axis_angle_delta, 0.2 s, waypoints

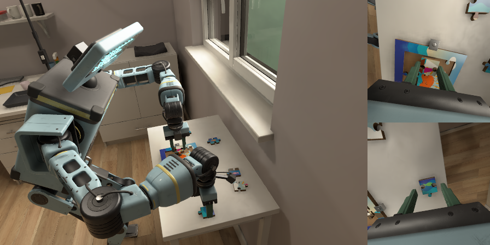R 557 -348 36, 1 -1 -100, 15 -99 1, 60. L 462 -7 35, 0 2 -100, 99 16 0, 43. Base. Camera 522 -898 743, -2 84 -54, 99 -4 -9

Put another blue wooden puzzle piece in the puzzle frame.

right position: 0.0 0.0 -0.4
left position: 0.1 -0.1 -0.2; gripper: 3.4
base: 0.0 0.0 0.0
